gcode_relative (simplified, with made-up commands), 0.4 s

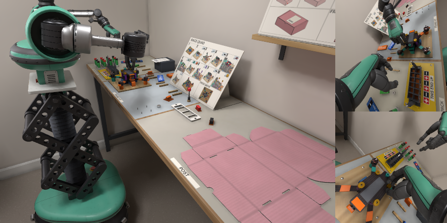R 421 135 91, 1 0 -100, -34 94 0, 11, tips 15 34 125, 24 60 126, 6 59 126, -10 40 66, -21 39 60. L 384 354 185, 0 0 -100, -64 77 -1, 21, tips 15 -22 125, 16 -72 125, 6 -44 75, -10 -40 66, -21 -39 60. Base. Camera 2 -1163 494, 40 79 -47, 89 -46 -1

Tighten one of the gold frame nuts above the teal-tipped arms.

T1 G91 G1 X0.2 Y-0.3 Z0.3 A0.0 B0.0 C-9.6 S0.0
T1 M100 (thumb) 1.1 7.2 -3.9
T1 M100 (index) -1.0 -1.3 -1.6
T1 M100 (middle) -1.0 -3.2 -2.8
T1 M100 (ring) 0.1 -0.3 -2.3
T1 M100 (little) 0.8 0.0 -3.2
T2 G91 G1 X0.0 Y0.0 Z0.0 A0.0 B0.0 C0.0 S20.7
